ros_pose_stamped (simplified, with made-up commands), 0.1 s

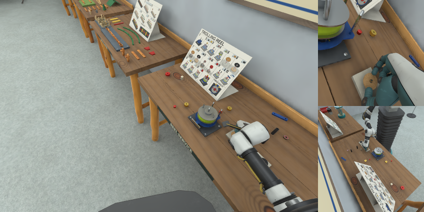R 388 -471 865, 0 0 -100, 82 -57 0, 18, tips 17 24 107, 17 69 108, 6 44 67, -9 40 59, -21 40 54. Base. Camera 66 -19 1555, 65 -11 -76, -18 -98 0
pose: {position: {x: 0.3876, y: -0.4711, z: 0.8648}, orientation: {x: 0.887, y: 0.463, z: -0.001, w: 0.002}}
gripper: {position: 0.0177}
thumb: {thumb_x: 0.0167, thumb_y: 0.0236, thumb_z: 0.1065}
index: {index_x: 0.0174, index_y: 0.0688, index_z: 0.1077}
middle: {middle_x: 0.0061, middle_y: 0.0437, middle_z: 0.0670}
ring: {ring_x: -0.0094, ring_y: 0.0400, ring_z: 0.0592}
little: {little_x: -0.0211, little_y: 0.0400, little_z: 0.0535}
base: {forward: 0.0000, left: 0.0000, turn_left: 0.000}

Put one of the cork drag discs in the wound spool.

pose: {position: {x: 0.3874, y: -0.4711, z: 0.8654}, orientation: {x: 0.887, y: 0.463, z: -0.001, w: 0.002}}
gripper: {position: 0.0032}
thumb: {thumb_x: 0.0167, thumb_y: 0.0260, thumb_z: 0.1055}
index: {index_x: 0.0172, index_y: 0.0650, index_z: 0.1060}
middle: {middle_x: 0.0061, middle_y: 0.0437, middle_z: 0.0647}
ring: {ring_x: -0.0104, ring_y: 0.0410, ring_z: 0.0581}
little: {little_x: -0.0210, little_y: 0.0409, little_z: 0.0521}
base: {forward: 0.0002, left: 0.0000, turn_left: 0.000}
